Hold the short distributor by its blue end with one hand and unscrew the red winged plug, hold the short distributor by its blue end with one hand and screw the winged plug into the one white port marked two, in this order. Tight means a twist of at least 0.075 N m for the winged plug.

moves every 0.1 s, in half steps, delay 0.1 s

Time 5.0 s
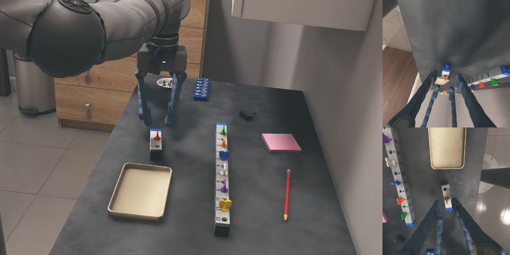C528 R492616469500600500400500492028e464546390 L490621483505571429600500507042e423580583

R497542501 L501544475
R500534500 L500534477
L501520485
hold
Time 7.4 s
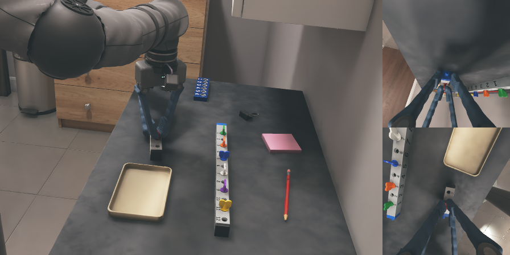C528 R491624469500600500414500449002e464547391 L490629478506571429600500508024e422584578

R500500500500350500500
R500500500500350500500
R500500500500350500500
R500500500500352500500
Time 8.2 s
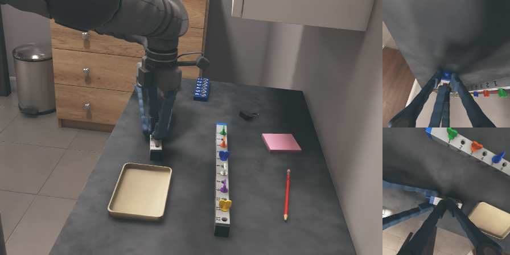C528 R491624469500600500567500426002e469529394 L490629478505571429600500508024e423584578

R500500500500350500500
R500500500500350500500
R500500500500362500522
R500500500500422500500
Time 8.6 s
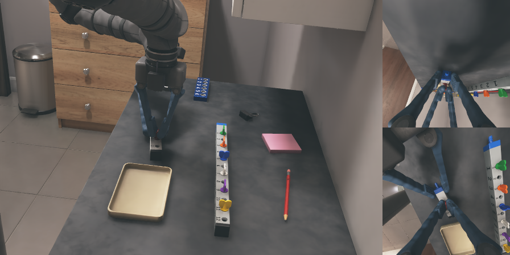C528 R491624469500600500599500490002e470525396 L490629478505571429600500508024e423584578

R500500500500494500500
R500500500500566500500
R500500500500612500500e495532485
R500500500500636500500
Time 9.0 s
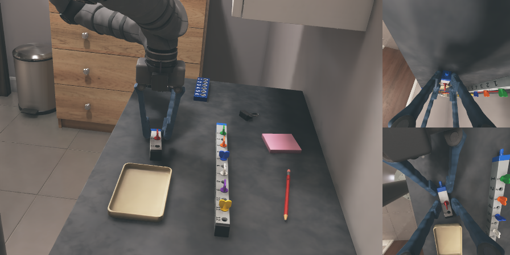C528 R491624469500600500600500493028e470523396 L490629478505571429600500507024e423584578

R500500500500646500500
R503500499500648500500
R503500499500650500500
R502500501498650499500
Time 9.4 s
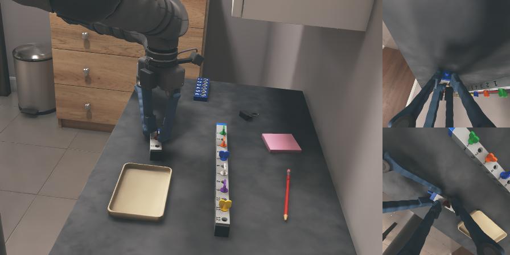C528 R491624469499600500565501424028e469529394 L490629478505571429600500507024e423584578

R500502500498650499500
R500500500498648499500
R500500500501648498500
R500500500501650498500
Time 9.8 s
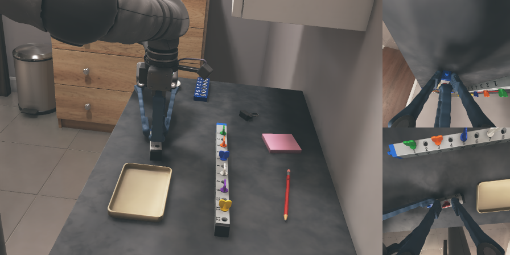C528 R492624469499600500487500401028e468536392 L490629478505571429600500507024e423584578

R500500500500650500500
R500500500500650500500e481554495
R500500500500638500472
R498502499500578500500
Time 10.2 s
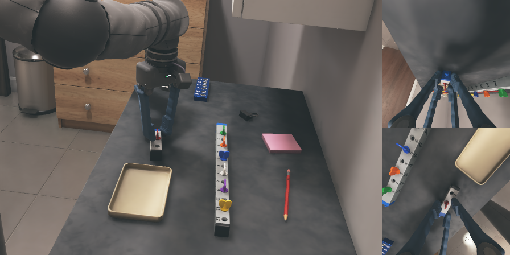C528 R491624469500600500418500443028e465543391 L490629478505571429600500507024e423584578

R500502500500506500500
R500500500500434500500
R500500500500388500500
R500498500500364500500
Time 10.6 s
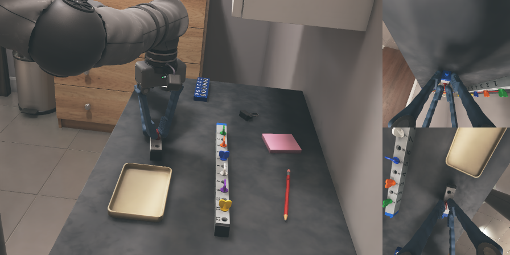C528 R491624469500600500421500439002e465544391 L490629478506571429600500508024e423584578

R500498500500354500500
R500498500500352500500
R500498500500350500500
R500498500500350500500
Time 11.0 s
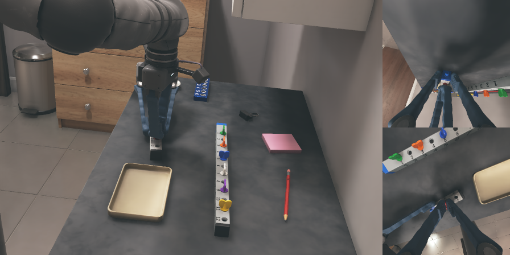C528 R491624469500600500480500402002e467538392 L490629478506570429600500508024e422584578

R500498500500350500500
R500500500500352500500
R500500500500352500500
R500498500500350500500
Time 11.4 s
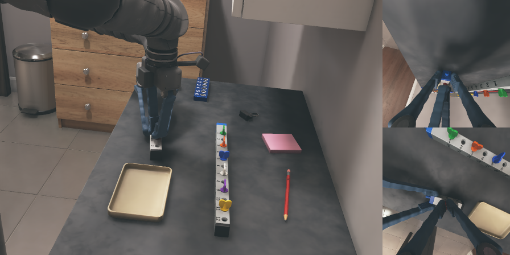C528 R491624469499600500559500419002e469531394 L490629478505570429600500508024e422584578

R500498500500350500500
R500498500500350500500
R500498500500358500500 L500500500
R500500500500396500500
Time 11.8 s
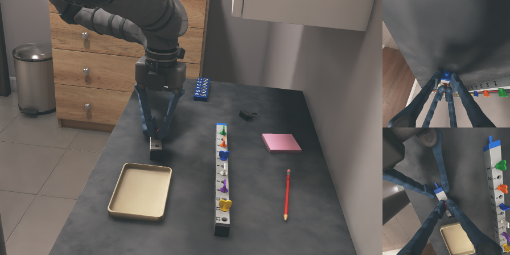C528 R491624469500600500599500490002e470524396 L490629478505570429600500508024e423584578

hold
R500500500
hold
hold
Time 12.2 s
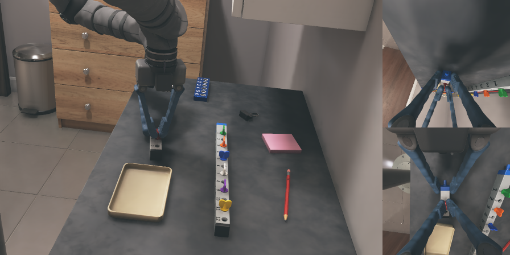C528 R491624469500600500597500525002e471521397 L490629478505571429600500507024e423584578

hold
R500500500500524500522
R500500500500552500500
R500500500500590500500e496526488
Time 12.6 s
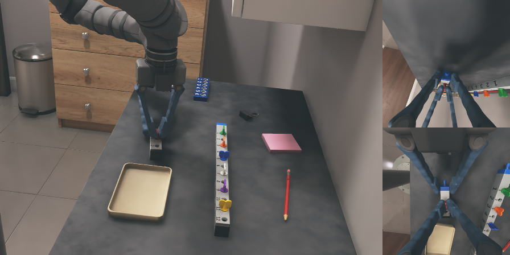C528 R491624469500600500598500519002e471521397 L490629478505571429600500507024e423584578

R500500500500620500500
R500500500500638500500
R500500500501646498500
R500500500501648498500
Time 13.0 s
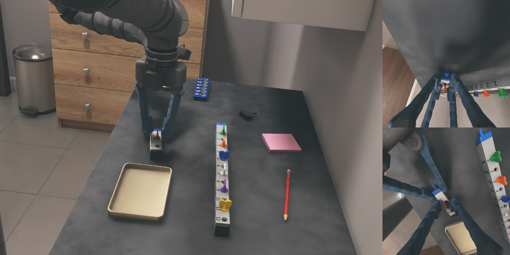C528 R491624469499600500590500456028e470526395 L490629478505571429600500507024e423584578

R500500500501650498500
R500500500500650500500
R500500500500650500500
R502500501500650500500
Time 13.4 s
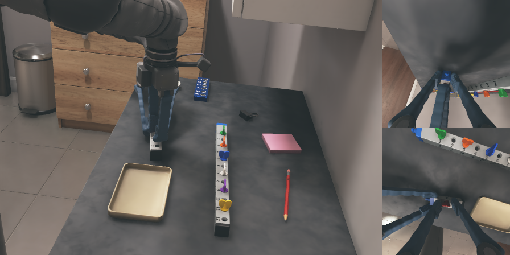C528 R491624469500600500518500402028e468534393 L490629478505571429600500507024e423584578

R500500500500650500500
R500500500500650500500
R500500500500648500500
R500502500500648500500
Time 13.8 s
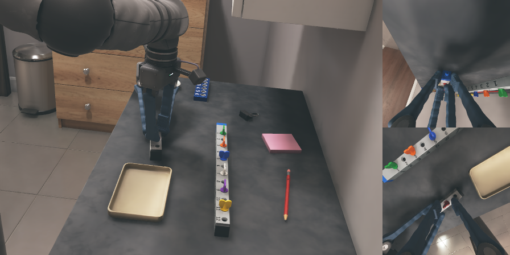C528 R491624469500600500448500415028e466539391 L490629478505571429600500507024e423584578

R500502500500638500472
R500500500500578500500
R500500500500506500500
R500500500498434499500e506484502
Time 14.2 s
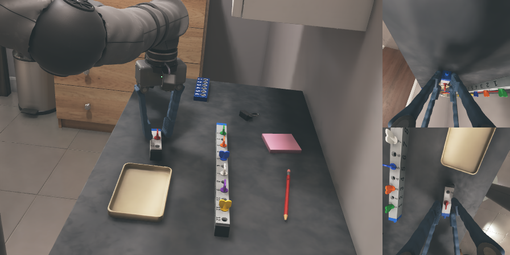C528 R491624469500600500407500464024e464546391 L490629478505571429600500507024e423584578

R500500500500388500500
R500500500500364500500
R500500500500354500500
R500498500500352500500
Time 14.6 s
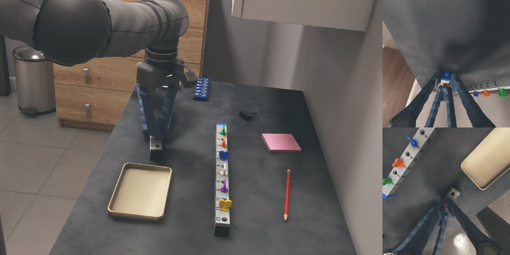C528 R491624469500600500442500418002e465542391 L490629478506571429600500508024e423584578

R500498500500350500500
R500498500500350500500
R500500500500350500500
R500500500500352500500
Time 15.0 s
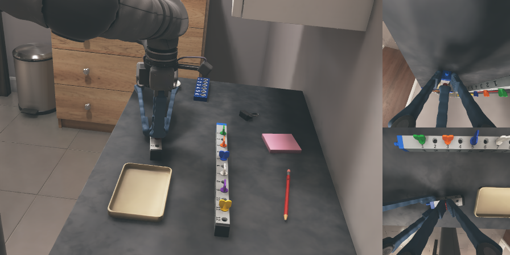C528 R491624469500600500522500402002e468534393 L490629478505570429600500508024e423584578

R500500500500352500500
R500498500500350500500
R500500500500350500500
R500500500500350500500
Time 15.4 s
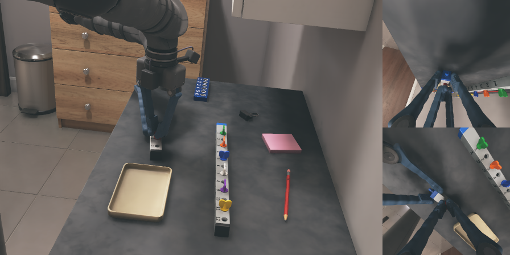C528 R491624469500600500587500451002e470527395 L490629478505571429600500508024e423584578

R500500500500362500522
R500498500500422500500
R500498500500494500500
R500500500500566500500
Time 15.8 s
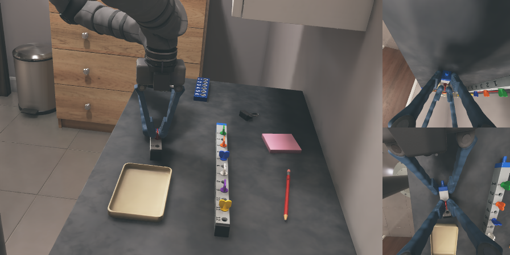C528 R491624469500600500599500513016e470522397 L490629478505571429600500507024e423584578

R501500498500612500500
R500500500500636500500
R502500501500646500500e493542485
R500500500500648500500
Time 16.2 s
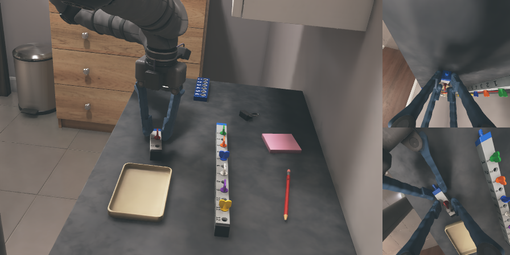C528 R491624469500600500590500456028e470525395 L490629478505571429600500507024e423584578

R501502498500650500500
R501500498500650500500
R500500500500650500500
R500500500498650499500
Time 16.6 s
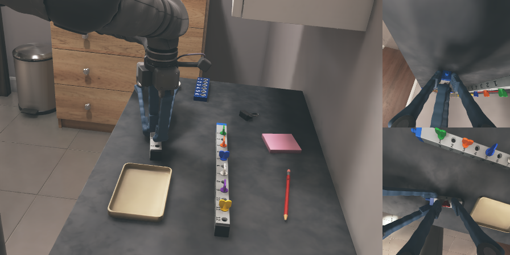C528 R491624469500600500528500404028e468532393 L490629478505571429600500507024e423584578

R500502500498650499500
R500502500500650500500
R500500500500648500500
R500500500500648500500
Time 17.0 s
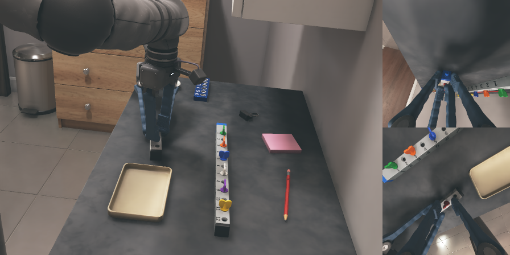C528 R491624469500600500448500415028e467539392 L490629478505571429600500507024e423584578

R500500500500642500500
R500500500498604499500
hold
hold
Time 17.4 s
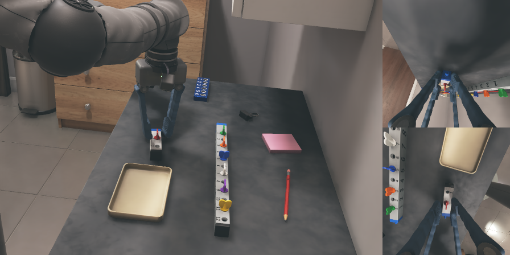C528 R491624469500600500405500470028e464546391 L490629478505571429600500507024e423584578

R502500501500506500500
hold
hold
R500500500500476500472
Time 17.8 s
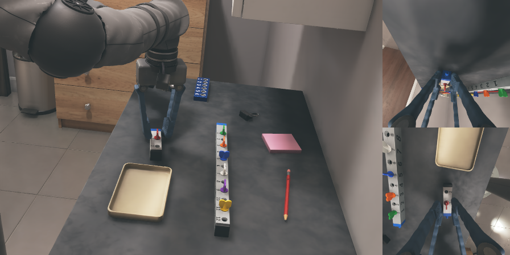C528 R491624469500600500403500475028e464546391 L490629478505571429600500507024e423584578

R500500500500448500500
R500500500500408500500
R500500500500380500500
R500500500500362500500
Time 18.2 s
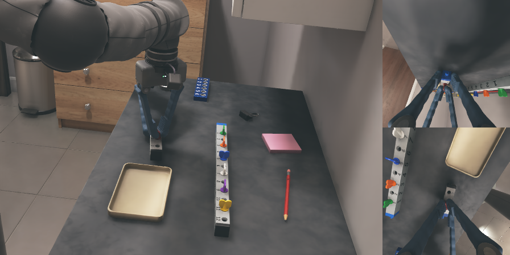C528 R491624469500600500416500446002e465544391 L490629478505571429600500508024e423584578

R500498500500354500500
R500498500500352500500
R500498500500350500500
R500500500500350500500
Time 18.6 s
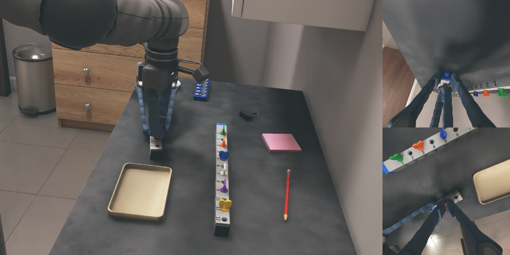C528 R491624469500600500480500402002e467537392 L490629478505570429600500508024e423584578

R500500500500350500500e510464508
R500500500500352500500
R500498500500352500500
R500498500500350500500
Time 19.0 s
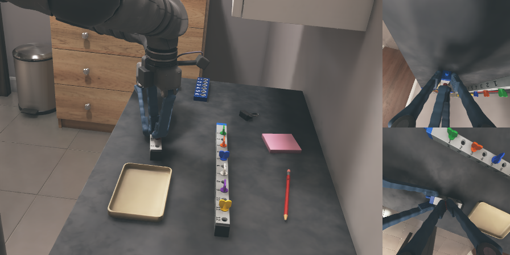C528 R491624469500600500559500419002e469530394 L490629478505571429600500508024e423584578

R500498500500350500500
R500500500500350500500
R500500500500362500522
R500500500500422500500
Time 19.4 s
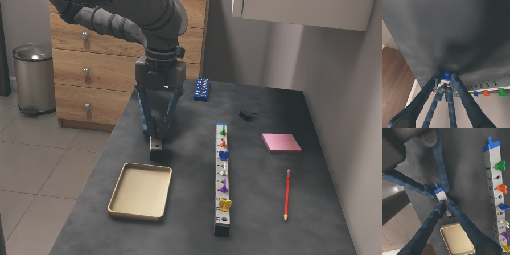C528 R491624469500600500599500490002e470524396 L490629478505571429600500508024e423584578

R500498500500494500500
R500500500500566500500
R500500500500612500500
R500500500500636500500
